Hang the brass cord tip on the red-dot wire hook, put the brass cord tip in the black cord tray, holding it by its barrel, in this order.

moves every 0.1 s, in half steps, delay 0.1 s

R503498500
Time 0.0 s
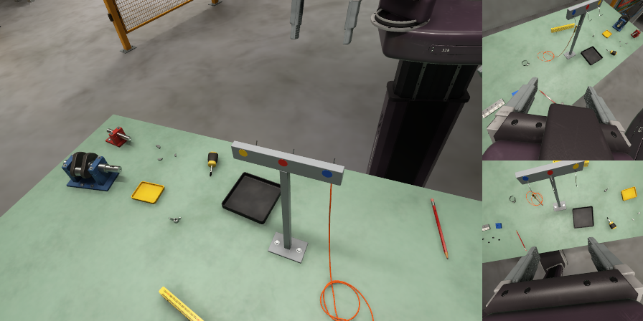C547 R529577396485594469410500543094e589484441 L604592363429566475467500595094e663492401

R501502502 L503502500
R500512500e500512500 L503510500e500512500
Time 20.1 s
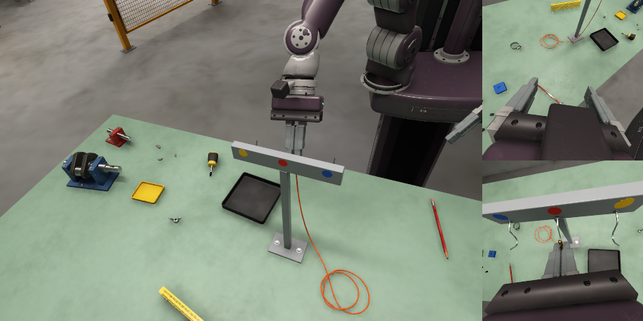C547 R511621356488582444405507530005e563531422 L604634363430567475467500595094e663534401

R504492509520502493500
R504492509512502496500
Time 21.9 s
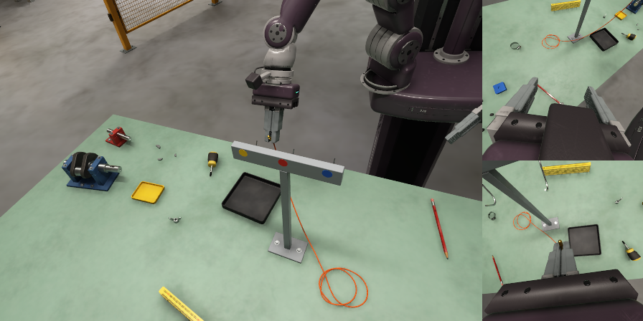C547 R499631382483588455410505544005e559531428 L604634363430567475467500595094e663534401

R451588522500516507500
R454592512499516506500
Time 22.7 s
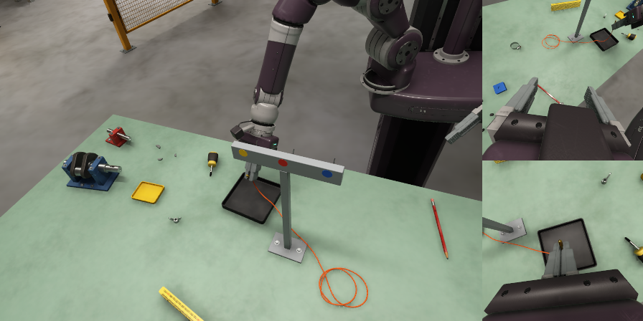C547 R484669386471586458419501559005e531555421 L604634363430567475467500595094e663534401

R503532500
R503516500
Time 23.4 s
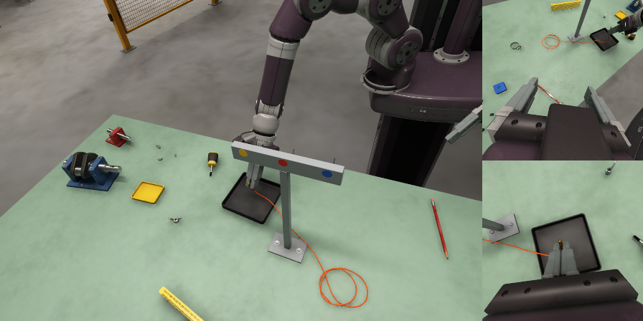C547 R484676386470586459419500559005e528562420 L604635363430567475467500595094e663534401

R500512500506500495500
R500522500513500490500
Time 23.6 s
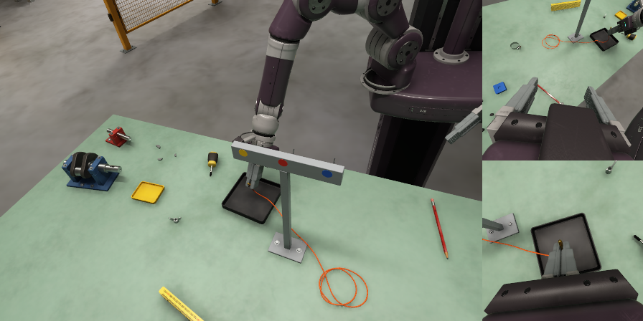C547 R484676386470586459419500559005e528562419 L604634363430567475467500595094e663534401

R500532500517502489500
R500536503517502489500
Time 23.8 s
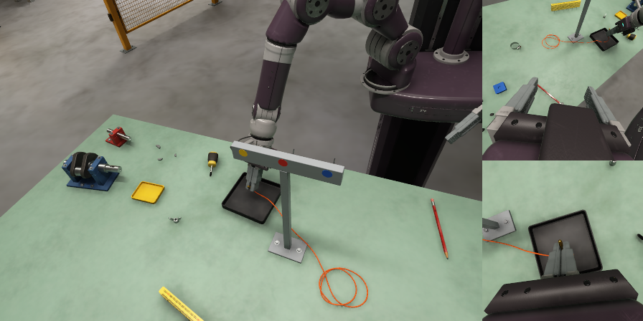C547 R484680386475590464419501559005e526563418 L604634363430567475467500595094e663534401

R502534503517500489500
R502526503513500490500
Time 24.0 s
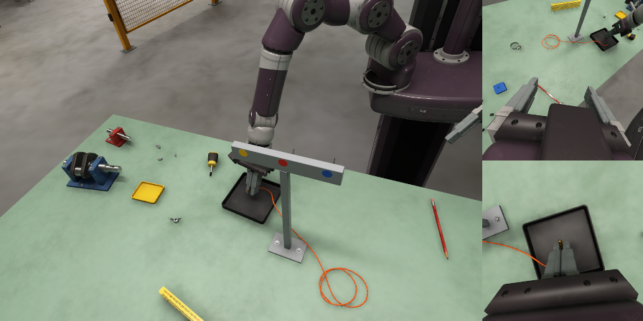C547 R484684386478593470419500559005e523565415 L604635363430567475467500595094e663534401

R502518503508500494500
R502510503506500498500
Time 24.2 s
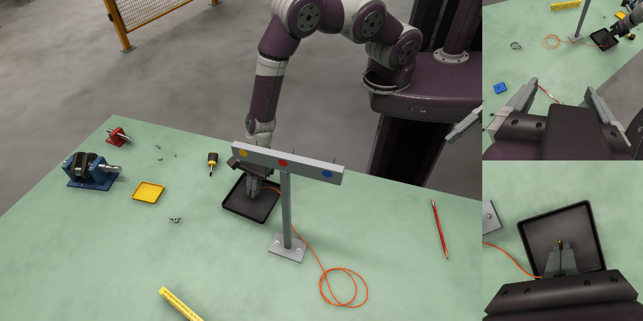C547 R484687386482595474419501559005e521567413 L604635363430567475467500595094e663534401

R501504502504500499500
hold
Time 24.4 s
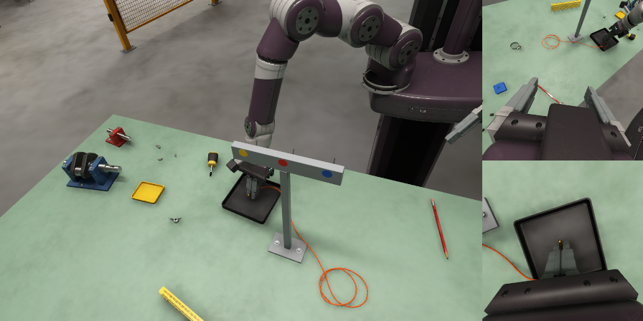C547 R484688387482596476419500559005e520568412 L604635363430567475467500595094e663534401

hold
hold
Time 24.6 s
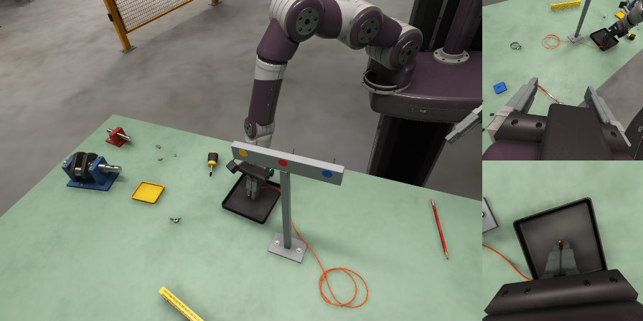C547 R484688387483596477419500559005e520568411 L604635363430567475467500595094e663534401

R501498502500500500521
hold
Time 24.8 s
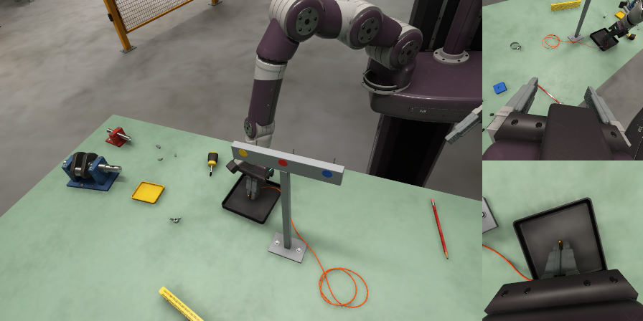C547 R484688387483596477419500559008e520568411 L604635363430567475467500595094e663534401

hold
R503498500
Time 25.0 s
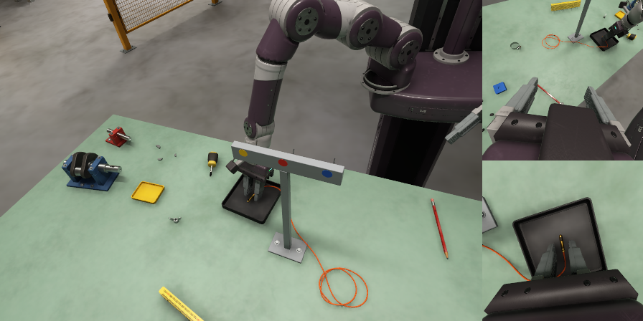C547 R484689387483596477419500559026e520568411 L604635363430567475467500595094e663534401

R503494500498500501506
R504486502
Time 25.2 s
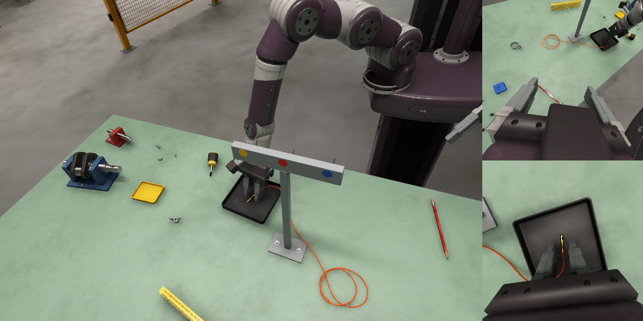C547 R484689387483596477419500559026e520568411 L604635363430567475467500595094e663534401

R505476504500500500505
R502464503
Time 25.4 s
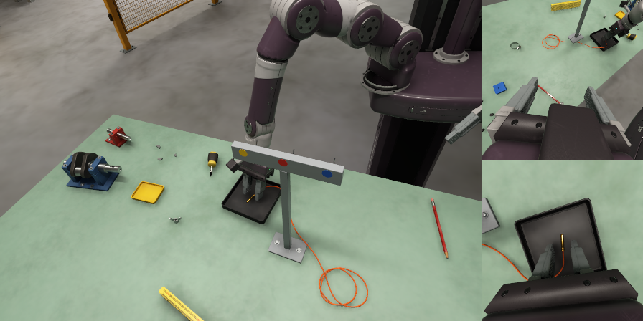C547 R484688387482596476419500559032e520568412 L604635363430567475467500595094e663534401

R506452505498500501508
R509442508497500502500
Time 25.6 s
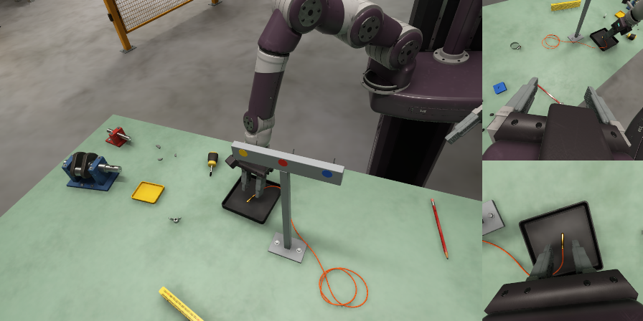C547 R484683387482596476419500559045e521565412 L604635363430567475467500595094e663534401

R515432516491500504511
R521428524484500509500
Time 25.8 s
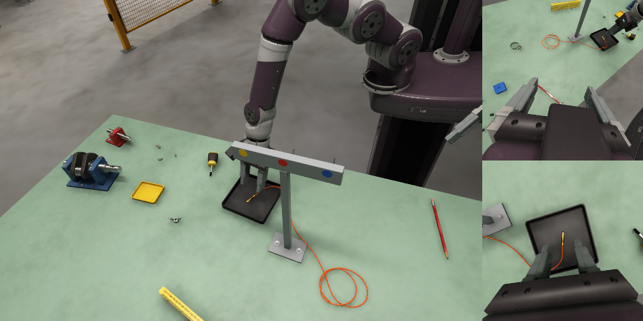C547 R485676388481595474419500559056e524559414 L604635363430567475467500595094e663534401

R525430529481500515508
R525438529479500516500
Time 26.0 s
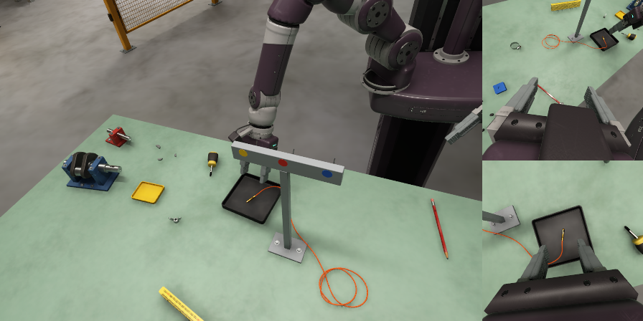C547 R486670390478593470419500559056e528553418 L604635363430567475467500595094e663534401

R522450526483500513505
R517462519487500510500
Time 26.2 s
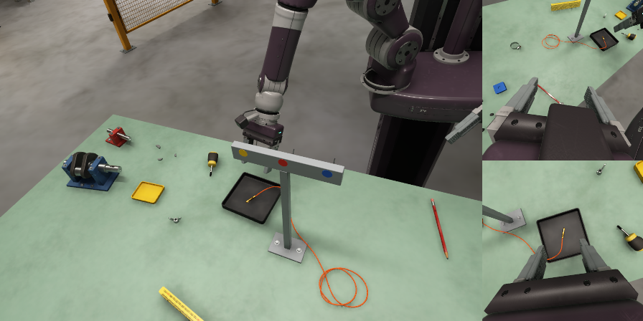C547 R489662393471588462419500559069e533548423 L604634363430567475467500595094e663534401

R513474513489500506500
R509484508e504488512
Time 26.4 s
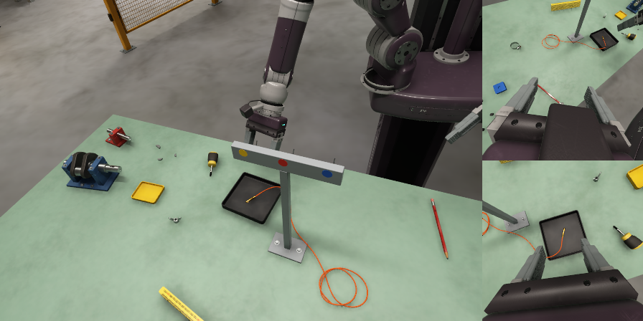C547 R491658395469585458419499559069e537545427 L604634363430567475467500595094e663534401

R505492504497500502500e499494506 Le501500502
Re498498501
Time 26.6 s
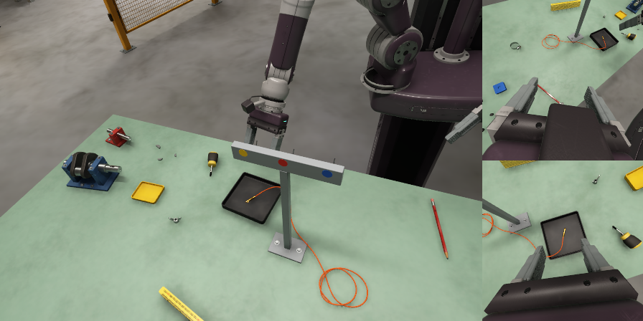C547 R491656396468584456419500559069e538544428 L604634363430567475467500595094e663534401

hold
hold
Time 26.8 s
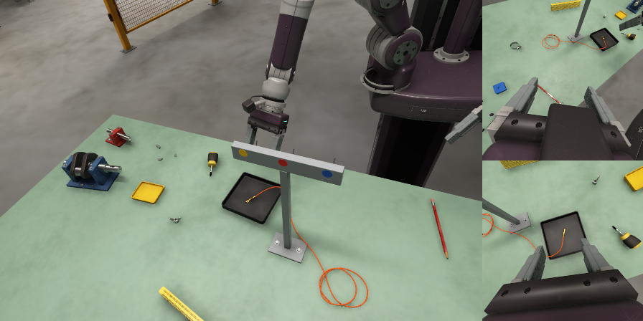C547 R491657396467584456420500559069e537544428 L604635363430567475467500595094e663534401

hold
hold
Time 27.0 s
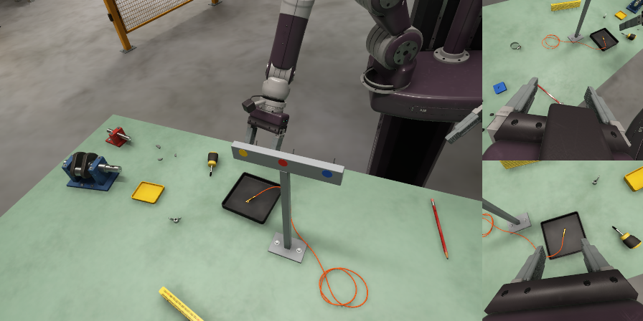C547 R491657396467584456420500559069e538544428 L604634363430567475467500595094e663534401

hold
hold
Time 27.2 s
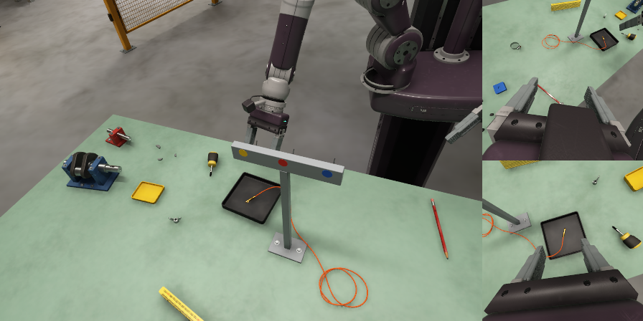C547 R491657396468584456420500559069e537544428 L604634363430567475467500595094e663534401

hold
hold
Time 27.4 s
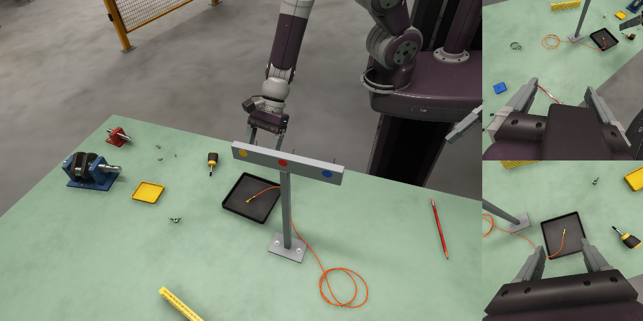C547 R491657396467584456420500559069e538544428 L604634363430567475467500595094e663534401

hold
hold
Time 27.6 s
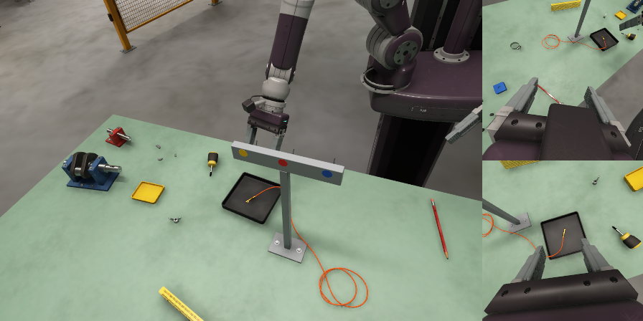C547 R491657396467584456420500559069e538544428 L604634363430567475467500595094e663534401

hold
hold
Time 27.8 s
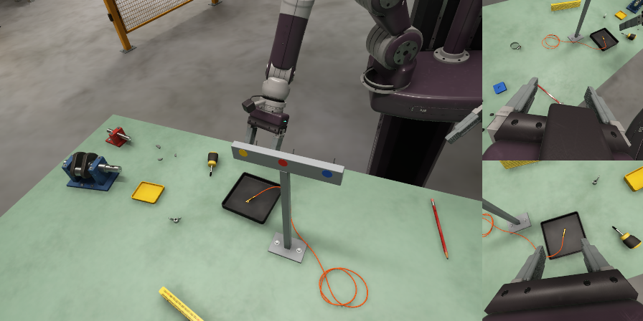C547 R491657396467584456420500559069e538544428 L604634363430567475467500595094e663534401

hold
hold
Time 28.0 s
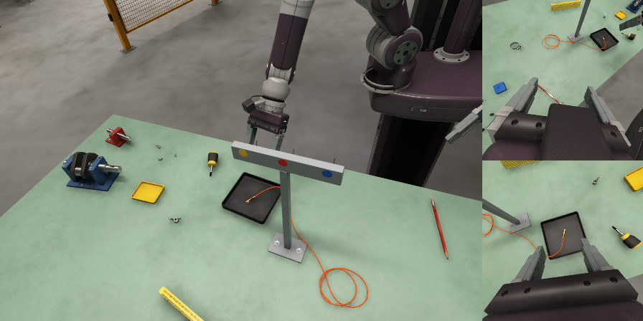C547 R491657396467584456420500559069e538544428 L604634363430567475467500595094e663534401

hold
hold
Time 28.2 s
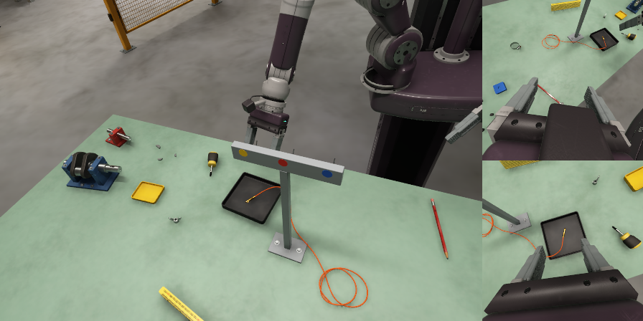C547 R491657396467584456420500559069e538544428 L604634363430567475467500595094e663534401

hold
hold
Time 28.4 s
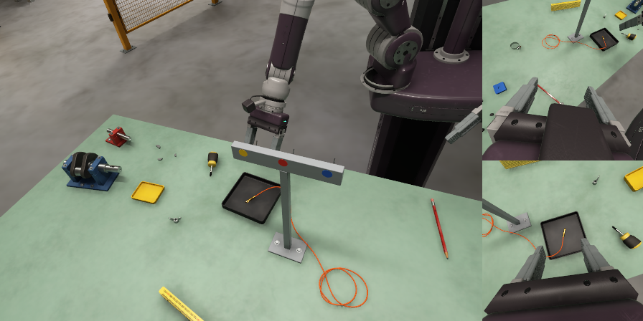C547 R491657396467584456420500559069e538544428 L604634363430567475467500595094e663534401

done
